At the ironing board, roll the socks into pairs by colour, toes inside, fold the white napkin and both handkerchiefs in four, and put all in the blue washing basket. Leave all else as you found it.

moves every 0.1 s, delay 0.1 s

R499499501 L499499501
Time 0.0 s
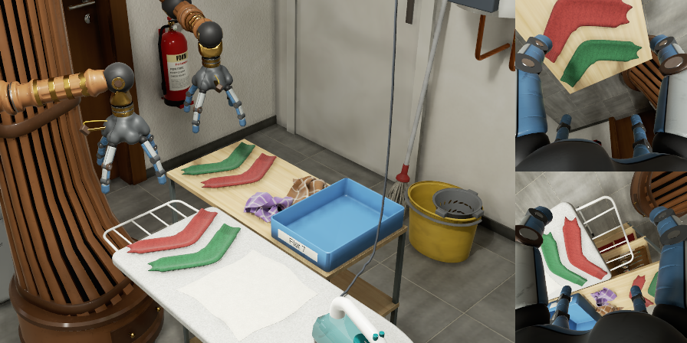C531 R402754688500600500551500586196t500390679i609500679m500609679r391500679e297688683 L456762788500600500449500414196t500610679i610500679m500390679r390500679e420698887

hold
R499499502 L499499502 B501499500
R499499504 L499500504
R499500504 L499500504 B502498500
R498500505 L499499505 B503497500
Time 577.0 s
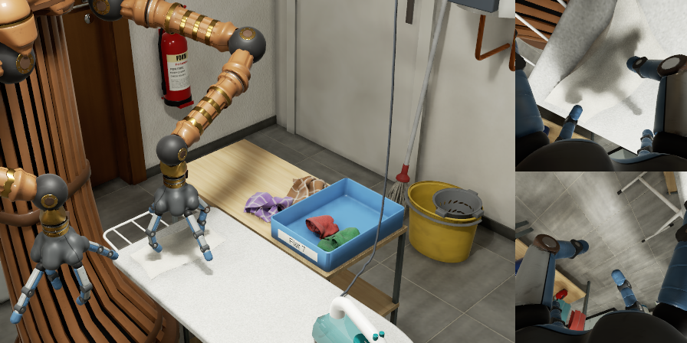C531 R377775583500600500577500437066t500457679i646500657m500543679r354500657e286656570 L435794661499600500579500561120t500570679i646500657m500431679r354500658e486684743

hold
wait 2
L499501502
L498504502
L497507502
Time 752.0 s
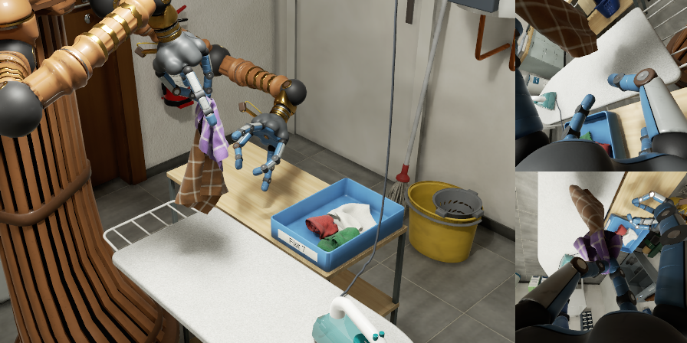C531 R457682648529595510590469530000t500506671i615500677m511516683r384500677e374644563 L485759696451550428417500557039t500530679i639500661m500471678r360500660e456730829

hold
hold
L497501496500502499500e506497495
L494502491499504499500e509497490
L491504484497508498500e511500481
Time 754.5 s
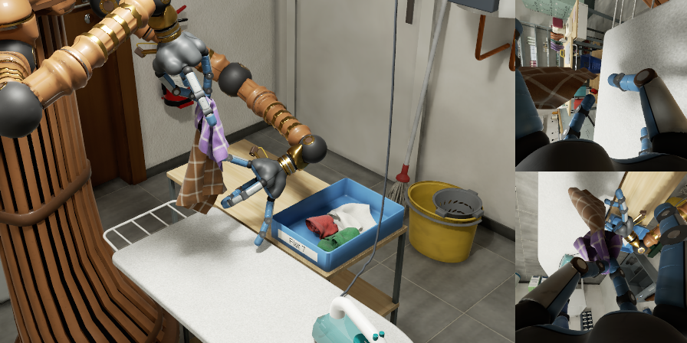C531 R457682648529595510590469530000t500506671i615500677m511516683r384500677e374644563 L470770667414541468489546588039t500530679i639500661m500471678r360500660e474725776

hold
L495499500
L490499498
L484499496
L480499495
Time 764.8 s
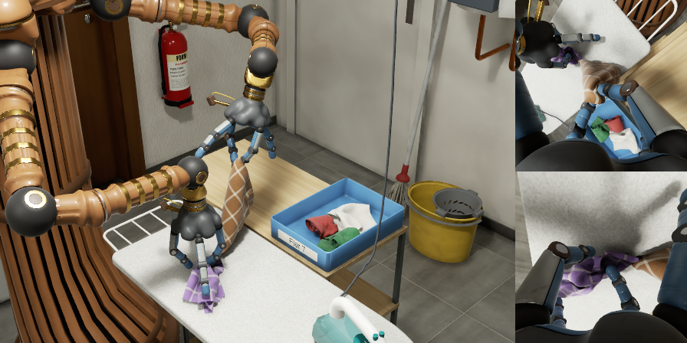C531 R451796635500600500598500518042t500470679i643500660m499531678r357500660e368710573 L477746685472593476435500576000t500505676i639500661m500488678r360500660e488688806

Rm501501501
hold
Ri501500500
hold
hold
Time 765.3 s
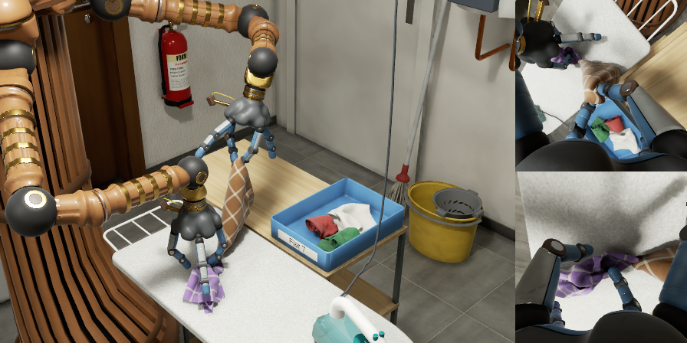C531 R451796635500600500598500518045t500468678i647500657m500532679r354500657e368710573 L477746685472593476435500576000t500505676i639500661m500488678r360500660e488688806

R499495501500501500500 L499499501500499500500
R499489500501501500500 L499498500
R498481499502502500500 L498496499501497499500
R496475498503504501500 L497495498501496498500
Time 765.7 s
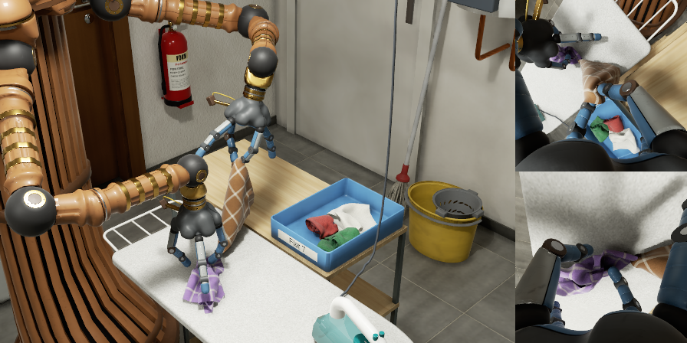C531 R451793635500600501599500517045t500468678i646500657m500532679r354500657e367709572 L477745684472593476434500575000t500505676i639500661m500488678r360500660e489687805

R495473496505506501500e490493494 L496494496502494498500e504492495
R493474494507508500500e483495493 L495493495502492498500e504489492
R490477492510510500500e474499493 L494491493503491497500
R487479491512510500500e467504495 L493490490503490497500
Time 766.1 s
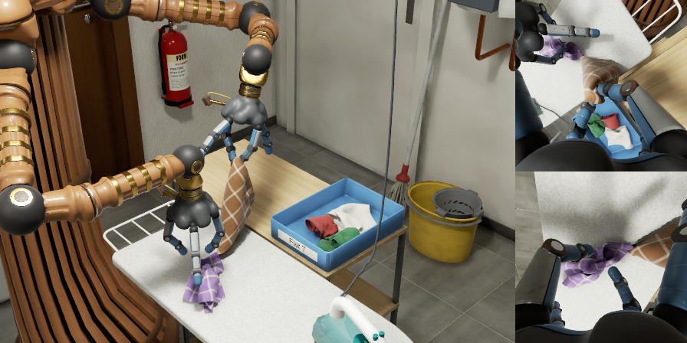C531 R449781633501600510600499506045t500468678i646500657m500532679r354500657e358707569 L476743682478594476426500568000t500505676i639500661m500488678r360500660e490682803

R485481489512510499500 L490489487503489498500
R483483488512511499500 L489489486504489498500
R481485488512511500500 L489490485504489497500
R482487489512511500500 L490491485503489497500
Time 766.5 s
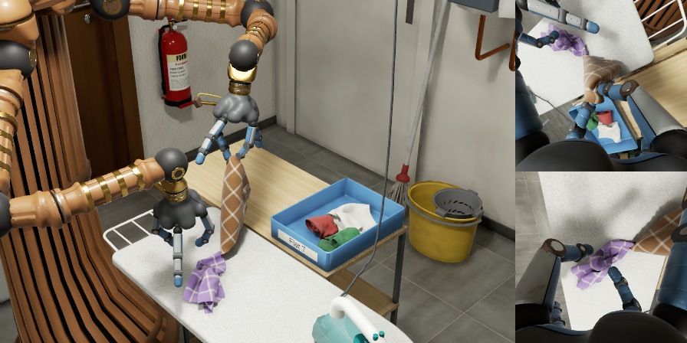C531 R442773628505596528599498489045t500468678i646500657m500532679r354500657e339711569 L472738676485597479416499554000t500505676i639500661m500488678r360500660e493677793

R483490490511511499500 L490492486503489498500
R485492492511511498500 L490493488503490498500
R485493494511511498500 L491493488503490498500e503487478
R485494496510512497500 L492493488503489499500
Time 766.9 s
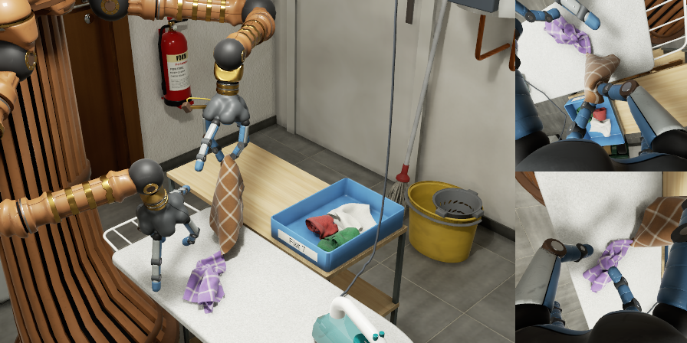C531 R435769624514589542596499472045t500468678i646500657m500532679r354500657e321716574 L468735670492598482408500539000t500505676i639500661m500488678r360500660e494672783

R485496497510512496500 L492494488503489499500
R485496498510512495500 L492495489503490499500
R485496498509512495500e463515523 L492495489504490499500
R485497500509511496500 L493495489504490499500
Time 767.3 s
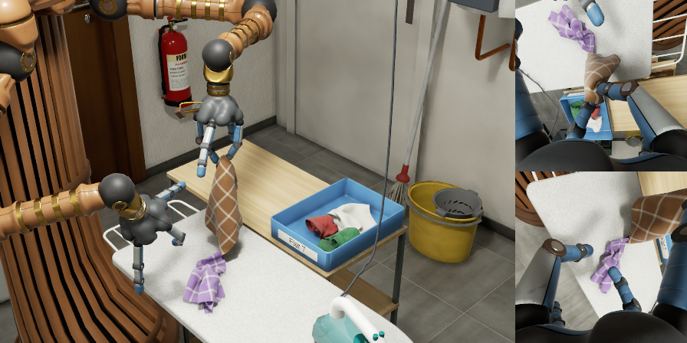C531 R429767623529581551589498454045t500468678i646500657m500532679r354500657e303724584 L465733664496599486403500523000t500505676i639500661m500488678r360500660e494668773

R487498501509510496500 L494496489503491499500
R490498501508509496500 L495497491502492499500
R492499502505506498500e482495506 L496498495501495499500
R495500502503504499500e488479490 L498499498501497499500
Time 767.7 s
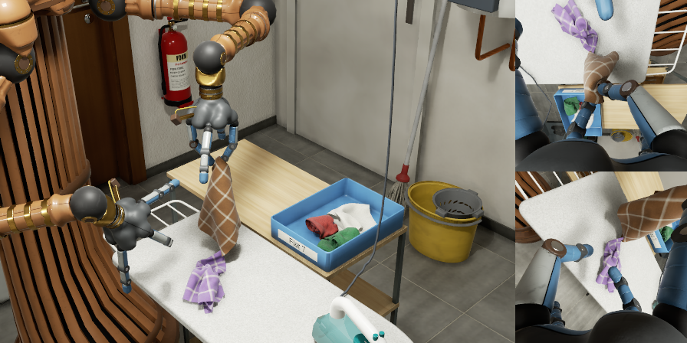C531 R425766623542572556581499441045t500468678i646500657m500532679r354500657e291727593 L462732659499600491400500510000t500505676i639500661m500488678r360500660e493666765

Re494483489
hold
R499499501
hold
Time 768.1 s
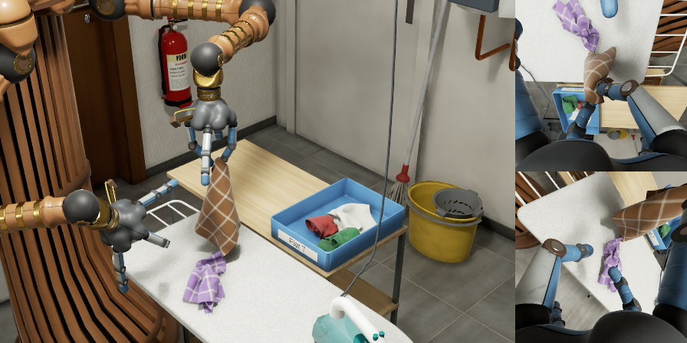C531 R424766623543571556579500439045t500468678i646500657m500532679r354500657e289723590 L462732658500600491400501508000t500505676i639500661m500488678r360500660e493666764

hold
hold
hold
L499499502
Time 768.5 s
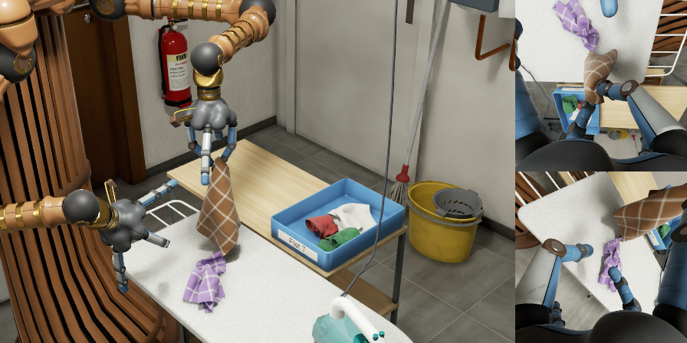C531 R424766623543571556579500439045t500468678i646500657m500532679r354500657e289723590 L462732659500600491400501508000t500505676i639500661m500488678r360500660e493666764

hold
hold
hold
hold
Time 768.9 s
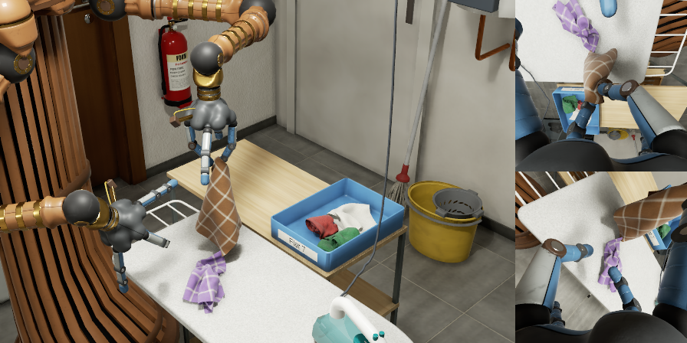C531 R424766623543571556579500439045t500468678i646500657m500532679r354500657e289723590 L462732659500600491400501508000t500505676i639500661m500488678r360500660e493666764

hold
hold
hold
hold
